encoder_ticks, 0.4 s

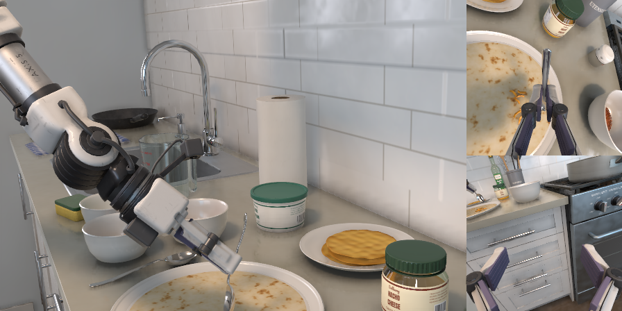R joints 108 39 113 113 -78 -3, 571 -316 923, 85 52 -9, 50 -85 -16, 96. L joints 128 -19 88 -94 -16 159, 750 163 1021, 70 24 -67, 61 -68 40, 5. Torso joints 678. Camera 997 -434 1313, -35 91 -23, 94 35 -5
3280,2494,3332,3338,1165,2012,96,3509,1833,3047,983,1867,3854,5,678

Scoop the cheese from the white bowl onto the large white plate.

3280,2495,3332,3338,1165,2011,96,3517,1836,3060,958,1859,3873,0,678
